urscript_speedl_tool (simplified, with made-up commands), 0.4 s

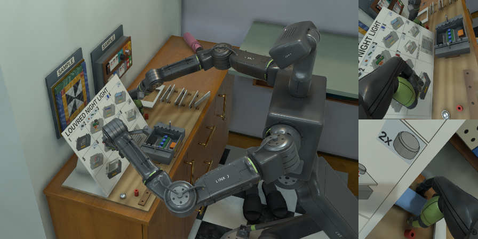R -190 1152 1554, 0 100 0, -94 0 33, 69, tips 15 5 125, 23 89 126, 6 89 125, -10 40 66, -21 39 60. L -187 1038 1153, 0 100 0, 18 0 -98, 0, tips 21 -44 80, 18 -46 124, 6 -44 74, -10 -40 66, -23 -39 60. Base. Camera 1181, 1 61 80, 100 -2 0

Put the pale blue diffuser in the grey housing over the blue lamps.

right: speedl(in_tool([0.001, 0.000, 0.001, 0.00, 0.00, 0.00]), a=5)
right: rq_move(97)
right: set_thumb([0.000, 0.011, 0.000])
right: set_index([0.000, -0.010, 0.000])
right: set_middle([0.000, -0.011, 0.000])
right: set_ring([0.000, 0.000, 0.000])
right: set_little([0.000, 0.000, 0.000])
left: speedl(in_tool([0.000, -0.001, 0.000, 0.00, 0.00, 0.00]), a=5)
left: rq_move(255)
left: set_thumb([0.000, 0.000, 0.000])
left: set_index([0.000, 0.000, 0.000])
left: set_middle([0.000, 0.000, 0.000])
left: set_ring([0.000, 0.000, 0.000])
left: set_little([0.000, 0.000, 0.000])
set_base([0.000, 0.000, 0.000])
